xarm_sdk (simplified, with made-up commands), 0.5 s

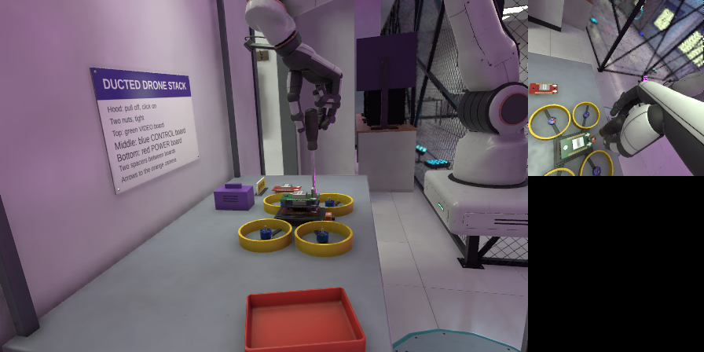R 492 70 1141, 1 0 -100, -68 -74 -1, 46, tips 22 33 177, 33 101 178, 9 100 178, -14 57 94, -30 55 84. Base. Camera 383 887 1215, 28 -93 -25, -96 -27 -8
arm.set_servo_cartesian([491.6, 69.9, 1140.6, -179.4, -0.3, -42.7])
arm.set_gripper_position(290)
arm.move_thumb(21.7, 32.6, 176.9)
arm.move_index(33.3, 100.6, 177.9)
arm.move_middle(9.2, 100.2, 178.0)
arm.move_ring(-13.9, 57.1, 93.7)
arm.move_little(-30.3, 55.2, 84.4)
base.move(0.0, 0.0, 0.0)

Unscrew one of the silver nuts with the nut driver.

arm.set_servo_cartesian([492.3, 69.5, 1138.9, -180.1, 0.7, -101.2])
arm.set_gripper_position(232)
arm.move_thumb(21.7, 37.6, 176.9)
arm.move_index(33.3, 96.6, 177.9)
arm.move_middle(9.2, 95.2, 178.0)
arm.move_ring(-13.9, 57.1, 93.8)
arm.move_little(-30.1, 54.4, 83.7)
base.move(0.1, -0.2, 0.0)
